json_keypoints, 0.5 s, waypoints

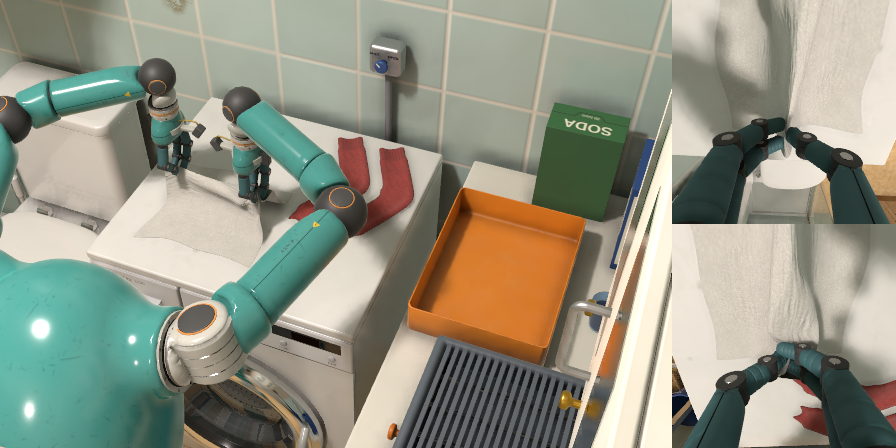R 543 -78 930, 1 0 -100, 100 0 1, 0, tips 0 -4 146, 12 0 144, -12 7 147. L 560 113 935, 0 0 -100, -100 0 0, 0, tips 0 9 144, 12 -6 145, -12 -6 146. Base. Camera -564 -744 2181, 63 28 -72, 37 -93 -3
{"right": {"points": [541.7, -78.3, 1050.2, 532.7, -78.5, 930.1, 552.7, -78.4, 930.3], "thumb": [0.0, -4.0, 145.7], "index": [11.5, 0.2, 144.1], "middle": [-11.5, 7.4, 147.4]}, "left": {"points": [559.5, 112.9, 1054.6, 549.6, 113.0, 934.6, 569.6, 113.0, 934.7], "thumb": [0.0, 9.5, 143.9], "index": [11.5, -5.8, 145.1], "middle": [-11.5, -5.9, 145.9]}, "base": [0.0, 0.0, 0.000]}

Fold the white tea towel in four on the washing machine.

{"right": {"points": [527.6, -78.0, 1060.6, 517.6, -78.5, 940.6, 537.6, -78.5, 940.6], "thumb": [0.0, 26.9, 123.9], "index": [11.5, -16.8, 133.6], "middle": [-11.5, -19.3, 132.4]}, "left": {"points": [542.9, 113.3, 1064.8, 532.3, 113.3, 944.9, 552.3, 113.3, 944.8], "thumb": [0.0, -17.4, 127.3], "index": [11.5, 14.5, 133.7], "middle": [-11.5, 17.0, 133.4]}, "base": [-0.1, 0.2, 0.000]}
